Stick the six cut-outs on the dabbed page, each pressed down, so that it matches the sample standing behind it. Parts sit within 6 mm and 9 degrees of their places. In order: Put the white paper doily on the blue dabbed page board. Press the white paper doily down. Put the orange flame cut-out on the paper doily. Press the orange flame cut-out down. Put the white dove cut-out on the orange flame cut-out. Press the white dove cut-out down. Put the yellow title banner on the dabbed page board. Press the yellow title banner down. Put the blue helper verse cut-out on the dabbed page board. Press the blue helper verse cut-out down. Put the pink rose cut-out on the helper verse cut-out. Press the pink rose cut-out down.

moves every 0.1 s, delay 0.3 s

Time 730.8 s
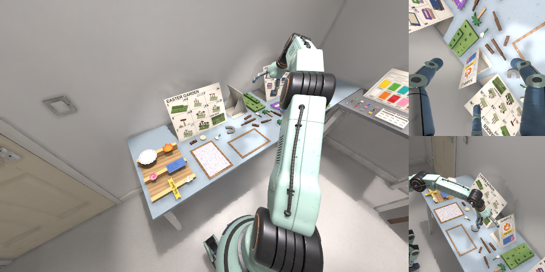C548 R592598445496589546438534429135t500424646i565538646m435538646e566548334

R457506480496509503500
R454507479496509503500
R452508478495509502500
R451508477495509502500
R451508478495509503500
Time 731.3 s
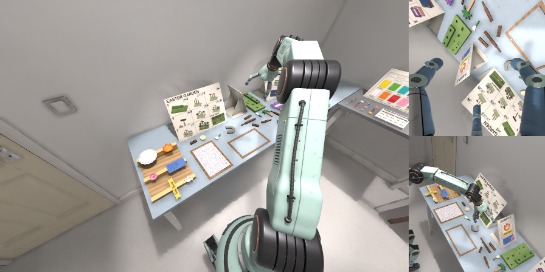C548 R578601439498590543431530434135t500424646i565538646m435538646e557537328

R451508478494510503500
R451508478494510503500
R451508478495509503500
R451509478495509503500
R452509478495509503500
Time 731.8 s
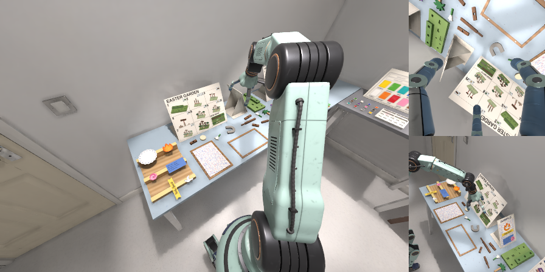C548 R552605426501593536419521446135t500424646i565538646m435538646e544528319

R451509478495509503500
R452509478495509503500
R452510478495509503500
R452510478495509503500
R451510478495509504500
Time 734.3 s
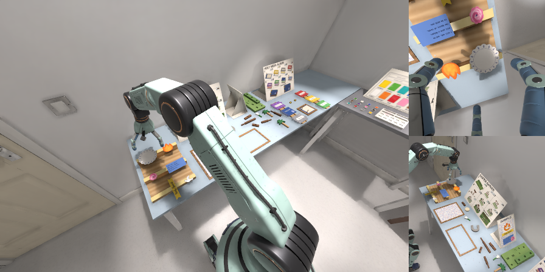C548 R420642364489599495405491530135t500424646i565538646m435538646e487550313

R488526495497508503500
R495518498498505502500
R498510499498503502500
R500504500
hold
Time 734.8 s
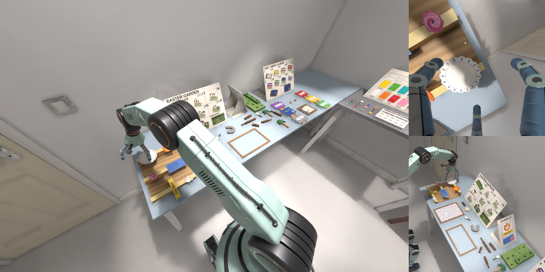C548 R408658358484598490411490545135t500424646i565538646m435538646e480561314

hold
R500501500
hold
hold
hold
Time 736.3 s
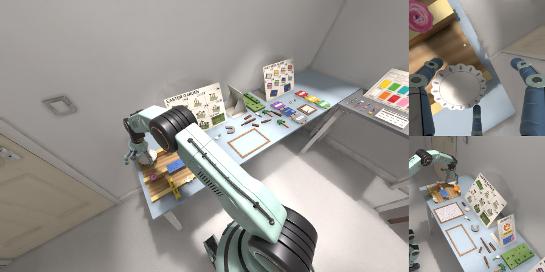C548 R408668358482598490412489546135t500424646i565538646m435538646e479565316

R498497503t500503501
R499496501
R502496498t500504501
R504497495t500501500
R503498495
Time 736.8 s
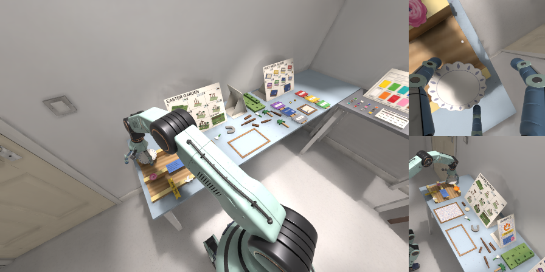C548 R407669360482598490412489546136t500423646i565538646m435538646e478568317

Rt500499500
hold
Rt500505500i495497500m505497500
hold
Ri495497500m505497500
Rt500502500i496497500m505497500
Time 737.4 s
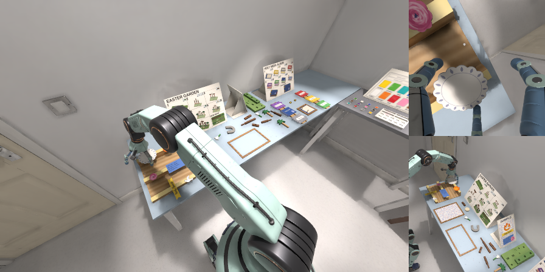C548 R408668358482598490412489546135t500425647i565538646m435538646e479565316

hold
Rt500499501i497498501m502498501
Rt500500501
Rt500503501i497499501m502497501
Rt500503500
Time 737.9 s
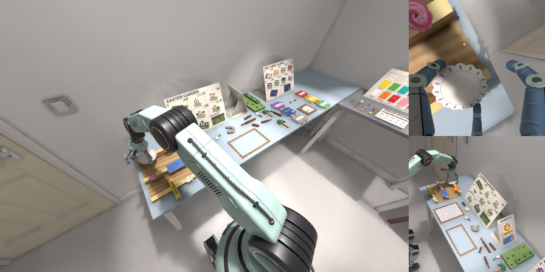C548 R408668358482598490412489546120t500430646i558533646m442534646e479565316

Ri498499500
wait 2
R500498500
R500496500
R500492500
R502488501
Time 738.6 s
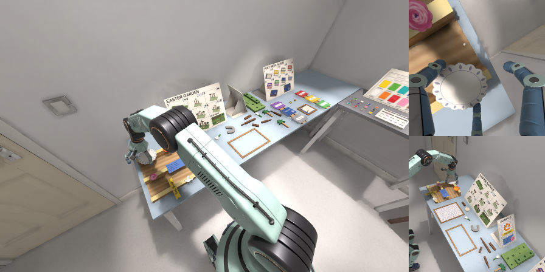C548 R408668358482598490412489546117t500430647i554531647m442534647e479565316

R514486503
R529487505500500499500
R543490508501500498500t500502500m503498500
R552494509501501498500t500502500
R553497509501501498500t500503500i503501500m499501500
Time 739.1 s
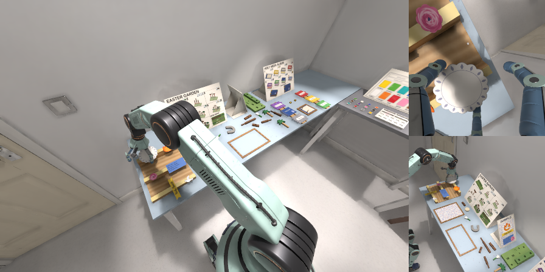C548 R415662359482598490412489546115t500431647i554531647m443532647e483558316

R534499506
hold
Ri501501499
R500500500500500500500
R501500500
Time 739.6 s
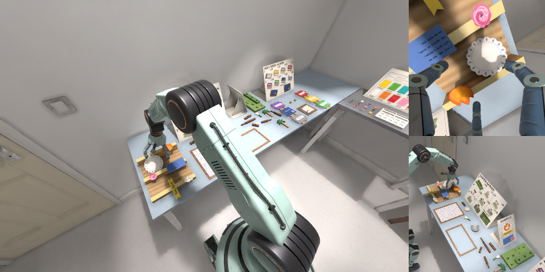C548 R434660363484598492412490547114t500434647i556532647m444532647e493547317

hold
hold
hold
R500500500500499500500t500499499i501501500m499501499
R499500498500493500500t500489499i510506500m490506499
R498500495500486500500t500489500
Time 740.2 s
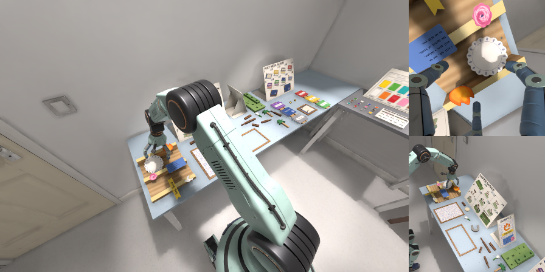C548 R435660363484598492412490547115t500434647i557533646m443532647e493547317

R497501491499478500500
R497501489499472499500
R496501489499469499500m499501500
R496502488499468500500
R496502488499468500500
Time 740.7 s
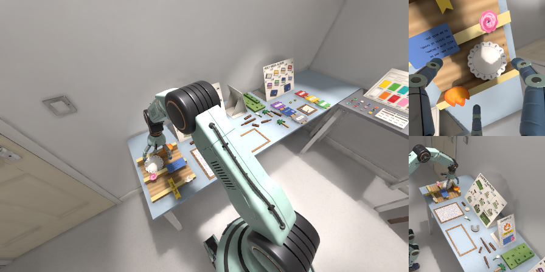C548 R434660361486598488405490529137t500424647i566538646m434538646e492548317

R496502488499468499500
R495503489499469499500
R495504489499469500500
R496505488499469500500
R496506488499469500500
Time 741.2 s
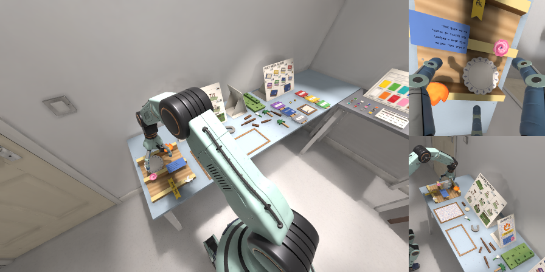C548 R432661353498598481407491464138t500423647i567539646m433539646e487553316

R497508489499471499500
R497511490500474499500
R497512493500482500500
R498513496500489500500
R499512498500494500500
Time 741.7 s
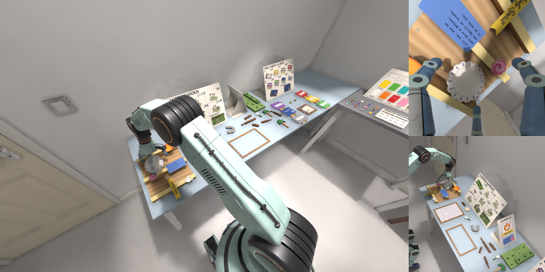C548 R430665347510598481441490420138t500423647i567539646m433539646e481557313

R500508500
R500505500
R501503500
hold
hold
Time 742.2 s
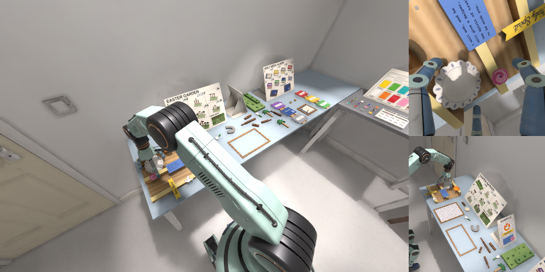C548 R430670346512598482454490412138t500423647i567539646m433539646e480560313

hold
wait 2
R501506500499500500500
R502510500
R501508500
R500502500500501500500
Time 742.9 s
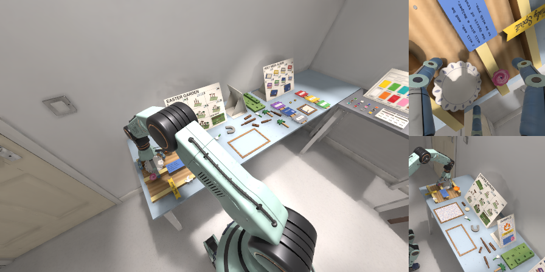C548 R430671346512598482454490412138t500423647i567539646m433539646e479560313

R500500500
hold
Rt500506500i494496500m506497500
Rt500507501i497498501m503498501
Rt500502500i498498501m503498501
Rt500506500i496498500m504497500
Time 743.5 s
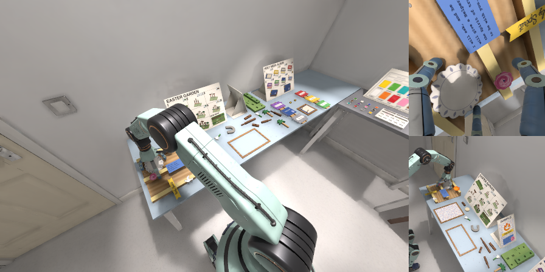C548 R430674346512598481453489412138t500423647i567539646m433539646e479562314

Rt500501500i497498500m504498500
Rt500501499i497498499
Rt500496500i497498500m499501500
Rt500499500i498499500m502499500
Rt500501500m503498500
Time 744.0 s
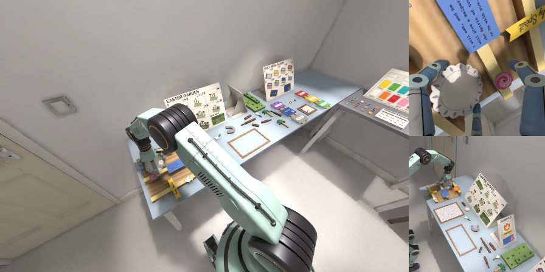C548 R430674346512598481453489412123t500431647i560535647m439535647e479562314

Rt500503500i499500500
Rt500503500i498499500m503498500
hold
hold
R500498500
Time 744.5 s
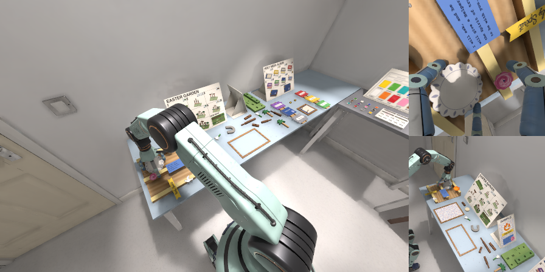C548 R430674346512598481453489412121t500430647i558533647m441534647e479562314

R500495500
R500492500
R501488500
R503479501499500500500
R506469502498500499500
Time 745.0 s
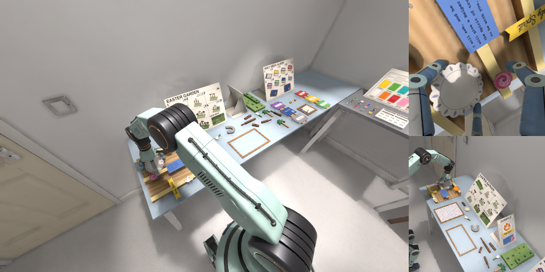C548 R430673346512598482453489412119t500430647i557533647m442534646e479561314

R514463505497500498500
R524461509497500498500
R534465512496500497500
R540471513495500497500
R544479515496500497500
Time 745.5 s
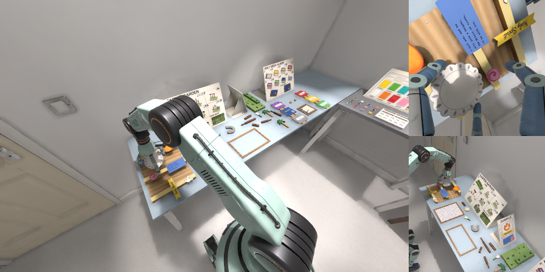C548 R434659347513597479453488413119t500430647i557533647m442534646e483554313

R547484516496500497500
R549490517496500497500
R548495517496500497500
R548500517496500497500
R548505516496500497500
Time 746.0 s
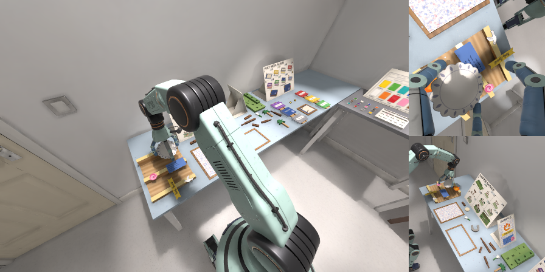C548 R455645354517595473452483414119t500430647i557533647m442534646e496543315

R548509516496500497500
R547514516496500497500
R545520516496500497500
R542525515497500497500m501497500
R537532513497499497500
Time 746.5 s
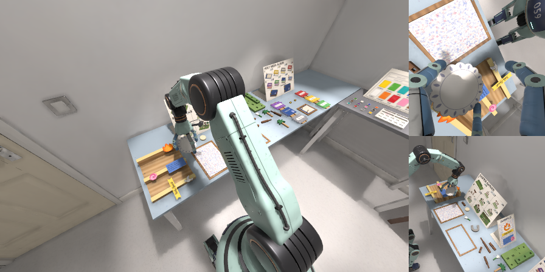C548 R484646364521591464451479416119t500430647i557533647m442534646e508543324

R531537511497499497500
R522537508497500497500
R513534505497500497500
R506526502497500498500
R502518501
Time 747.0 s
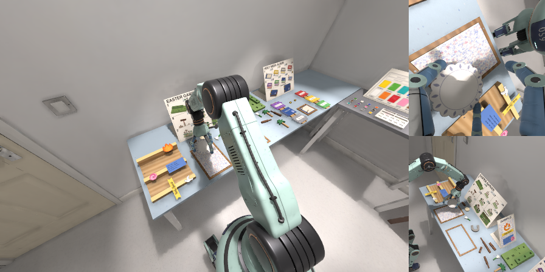C548 R504663371526587458450475417119t500430647i557533647m441534646e513555335

R501510500500500499500
R500504500
hold
hold
hold
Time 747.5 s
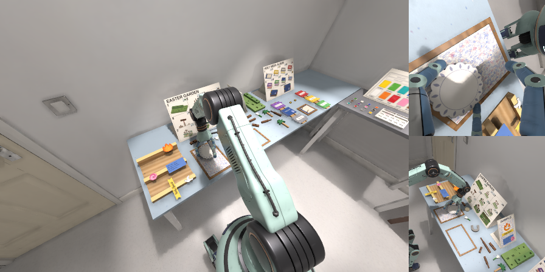C548 R507673371528585455449473418119t500430647i557533647m441534646e512563338

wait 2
R501503499500500501500
R502505498500499501500
R502505499
R501503500m502498501
Rt500501500m501499500
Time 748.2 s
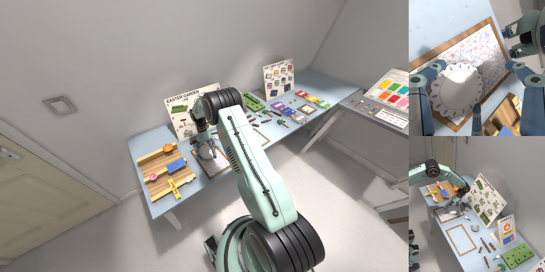C548 R507674371528585455449473418119t500430647i557533647m441534646e512562338

Rt500499500i501501500m499500500
Rt500496500i503502500m497501500
Rt500494500i505503500m495502500
R500501500t500493500i506504500m495503500
Rm497502500
Rt500495499
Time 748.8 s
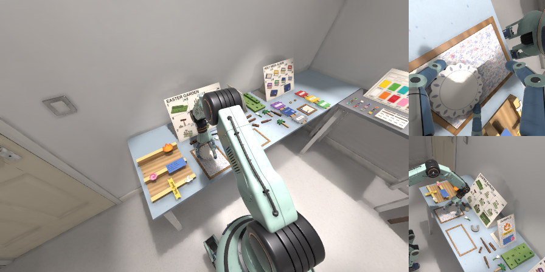C548 R507675371528585455450473418122t500430647i558533647m440535646e512563339

Ri501500500m501500501
hold
hold
Rt500497499
hold
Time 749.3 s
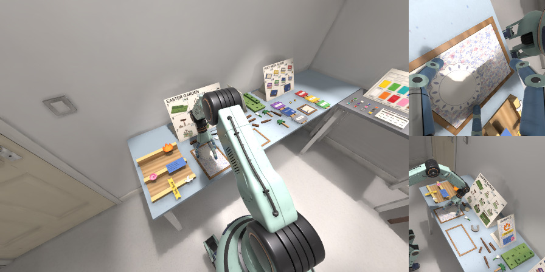C548 R507675371528585456450474417133t500424647i564537647m436538647e512563339

Rm500499500
Rt500498499
R500501500
R501497500500501501500
R504493499503504501500t500499500m501499500
R512492497510511502500t500503501
R520495495517518503500m500500499
R523499493521522504500m499500500
R521504493522523504500
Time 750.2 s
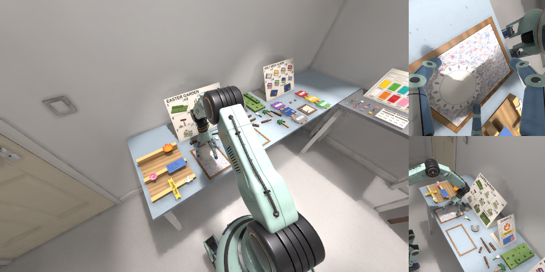C548 R508673371526586457448475418134t500422646i564537647m436537647e514560338

R518508495521521503500t500501500
R515511496518518503500
R509510498511511502500
R503509500
R500510501
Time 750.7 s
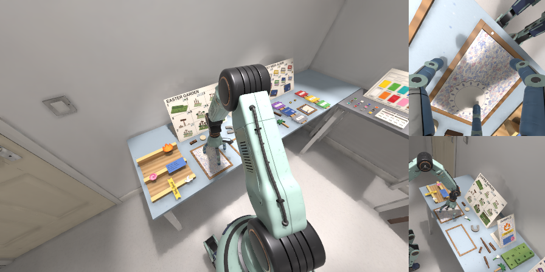C548 R518675369509598484421497439132t500426647i564537647m435537647e523542329

R499510500
R500509499
hold
R499507500m500500501
hold
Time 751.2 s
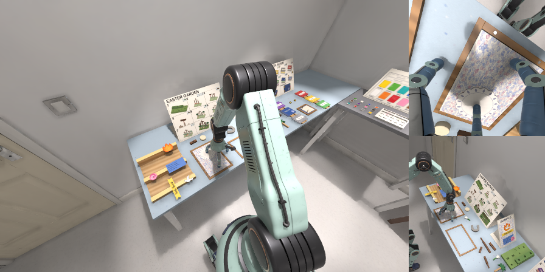C548 R520679369504600495415501447132t500426647i564537647m436537646e525541330

Rm500500501
R499507500
R499506500
R499501500
R497495500t500506500i495497500m506496501
R491484501497502497500t500512500i490494500m511494500
R483474501497504499500t500511500i490495500
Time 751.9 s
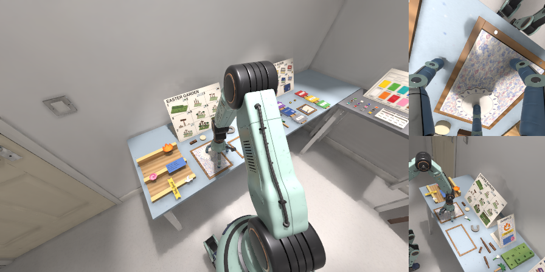C548 R520679369503600496415500447132t500426647i564537647m436537646e526540329

R470474502497506500500t500507500i490495500m509495500
R458478503497508501500t500504500i490494500m510494500
R452483504497510502500t500504500i490494500m510494500
R450487503497510502500t500506500i496498500m504498500
R450491503497509502500t500508500i496498500m504498500
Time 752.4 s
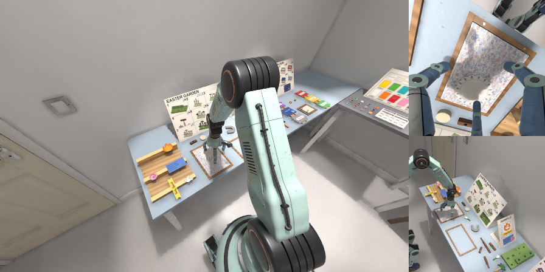C548 R513670369504600492413500452107t500438647i553531647m447531647e523537325

R449492504497510503500t500501500i499499500m501499500
R449494504497510503500t500499500i494496499m507496499
R448496504497510503500t500502500i499499500m501499500
R448497504497509503500t500505500
R449498503497509503500t500505500
